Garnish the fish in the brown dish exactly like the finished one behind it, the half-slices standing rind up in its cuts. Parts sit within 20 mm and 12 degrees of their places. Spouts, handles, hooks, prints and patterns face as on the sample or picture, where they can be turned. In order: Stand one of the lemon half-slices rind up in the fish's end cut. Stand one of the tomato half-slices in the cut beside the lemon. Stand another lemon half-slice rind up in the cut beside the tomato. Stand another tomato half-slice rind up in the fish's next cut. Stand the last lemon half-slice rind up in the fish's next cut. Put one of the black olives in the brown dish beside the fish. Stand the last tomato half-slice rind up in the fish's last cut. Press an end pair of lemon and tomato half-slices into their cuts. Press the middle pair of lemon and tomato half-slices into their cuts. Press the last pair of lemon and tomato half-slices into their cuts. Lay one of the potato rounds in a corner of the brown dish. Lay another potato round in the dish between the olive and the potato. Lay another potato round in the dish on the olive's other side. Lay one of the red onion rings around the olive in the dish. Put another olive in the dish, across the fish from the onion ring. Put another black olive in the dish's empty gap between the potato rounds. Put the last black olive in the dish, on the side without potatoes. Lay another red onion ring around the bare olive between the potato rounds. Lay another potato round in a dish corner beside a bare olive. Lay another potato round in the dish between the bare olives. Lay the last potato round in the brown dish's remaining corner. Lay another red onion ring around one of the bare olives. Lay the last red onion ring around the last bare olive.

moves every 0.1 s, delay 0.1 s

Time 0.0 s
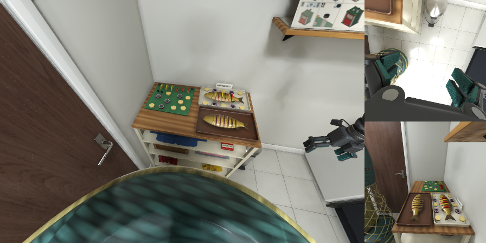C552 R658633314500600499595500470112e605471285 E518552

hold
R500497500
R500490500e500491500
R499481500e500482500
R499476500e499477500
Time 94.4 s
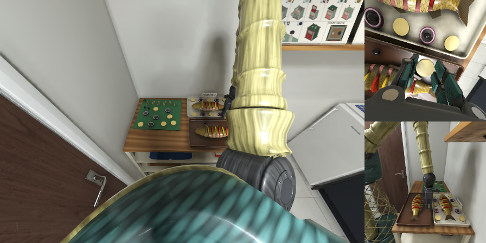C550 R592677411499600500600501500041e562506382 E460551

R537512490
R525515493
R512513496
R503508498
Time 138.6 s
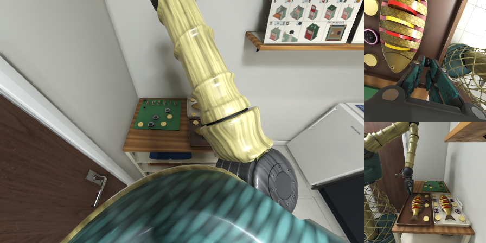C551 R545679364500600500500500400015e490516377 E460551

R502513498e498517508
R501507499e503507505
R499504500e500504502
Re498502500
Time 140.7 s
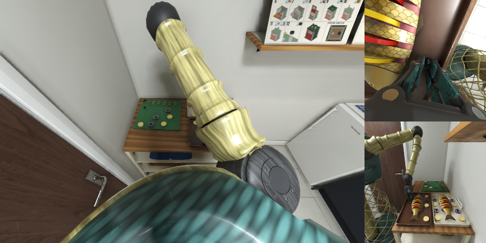C550 R546691364500600500500500400015e487530383 E460551

hold
hold
hold
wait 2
R500493499
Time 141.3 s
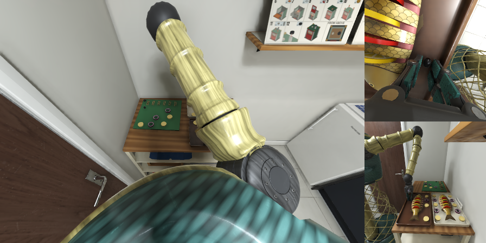C550 R546692364500600500500500400025e487530383 E460551

R499483500
R497470501
R493462504500499500500
R479468514500494500500
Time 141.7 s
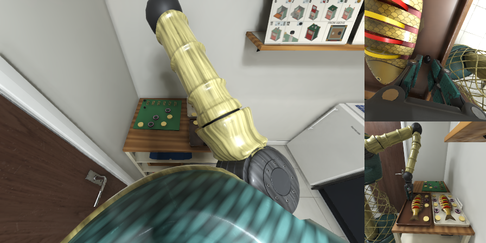C551 R545682364500600500500500400025e490515377 E460550

R464481525500488500500
R455493531500481500500
R453498532500475500500
R454499531500473500500e501488491
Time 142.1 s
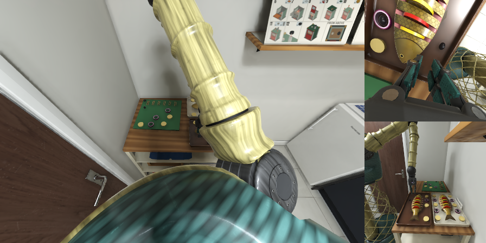C550 R529675375500600500522500402025e489503369 E460551

R454499531500472500500e503490494
R454499531500473500500e485498490
R454500531500473500500e461508482
R452499531500472500500e452513478
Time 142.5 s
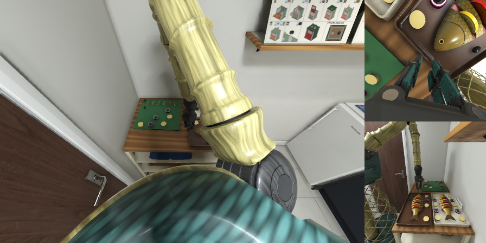C551 R509675388500600500559500419025e480503363 E460550

R452499530501472501500e457514479
R454499531501472501500e464515482
R456500531500473501500
R455500532500473500500
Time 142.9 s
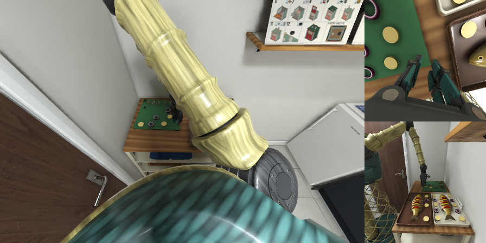C550 R489675402500600500587500451025e463510355 E460551

R453500531501473500500
R453499530501472500500e483515494
R454499531501472501500e485516496
R455499531500473501500
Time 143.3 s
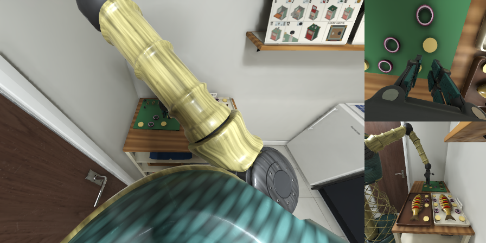C550 R469675415501600500600499490025e455517351 E460550

R455500531500473500500
R454500531501472500500
R453500531501473501500
R454499531501475501500e495522508
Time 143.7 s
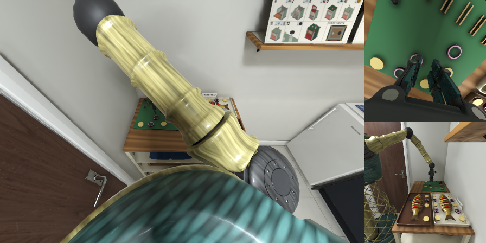C550 R449675428501600500595499532025e451525353 E460550

R455500531501479501500e493525507
R455503530500487501500e493530507
R459507528
R469514521
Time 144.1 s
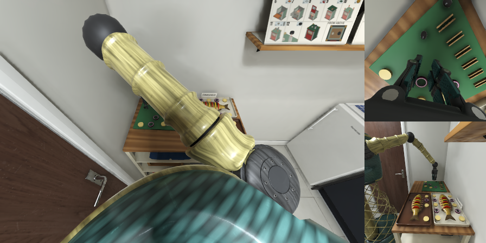C550 R430676442500600499584500555025e448538356 E460550

R481517514
R492515506
R498510502
R500506500
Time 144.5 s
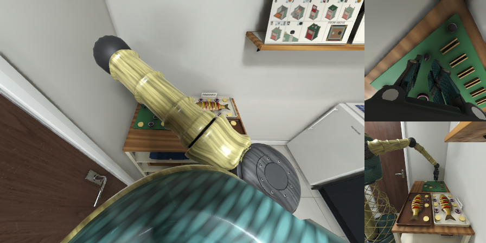C551 R422682447500600499584500555025e447547358 E460550

hold
hold
R500500499
hold
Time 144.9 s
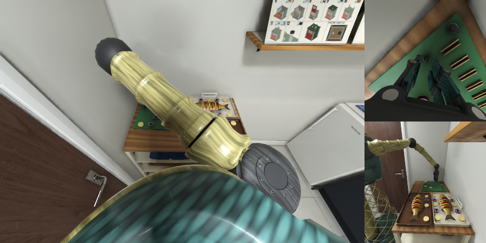C550 R422683447500600500584500554025e447547359 E460551

hold
R501503501501492500500
R502508501501485500500
R503512501500486500500
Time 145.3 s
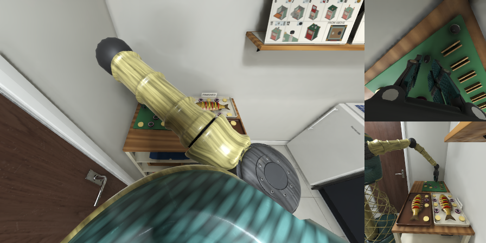C550 R423684447500600500579500561025e448547359 E460551

R501513501500490500500
R500511500
R500507499
R500503499
